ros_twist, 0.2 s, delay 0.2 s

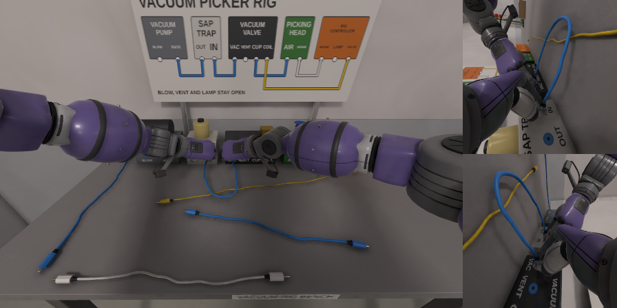R 734 -4 50, 76 3 -65, -1 100 3, 0, tips 16 36 123, 17 58 124, 6 45 63, -11 43 56. L 735 89 51, 76 -2 -65, 0 100 -3, 1, tips 15 -35 124, 16 -57 124, 7 -45 62, -10 -43 56. Base. Head 0 31. Camera 213 0 377, 86 0 -51, 0 -100 0

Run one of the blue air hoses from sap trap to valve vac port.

right_twist: {linear: {x: 0.014, y: 0.000, z: -0.003}, angular: {x: 0.00, y: 0.00, z: 0.00}}
right_gripper: {position: 0.000}
right_thumb: {thumb_x: 0.000, thumb_y: 0.000, thumb_z: 0.000}
right_index: {index_x: 0.000, index_y: 0.000, index_z: 0.000}
right_middle: {middle_x: 0.000, middle_y: 0.000, middle_z: 0.000}
right_ring: {ring_x: 0.000, ring_y: 0.000, ring_z: 0.000}
left_twist: {linear: {x: 0.009, y: 0.005, z: 0.002}, angular: {x: 0.00, y: 0.00, z: 0.00}}
left_gripper: {position: 0.000}
left_thumb: {thumb_x: 0.000, thumb_y: 0.000, thumb_z: 0.000}
left_index: {index_x: 0.000, index_y: 0.006, index_z: -0.005}
left_middle: {middle_x: 0.000, middle_y: 0.000, middle_z: 0.000}
left_ring: {ring_x: 0.000, ring_y: 0.000, ring_z: 0.000}
cmd_vel: {linear: {x: 0.000, y: 0.000}, angular: {z: 0.00}}
head: {pan: 0.00, tilt: 0.00}
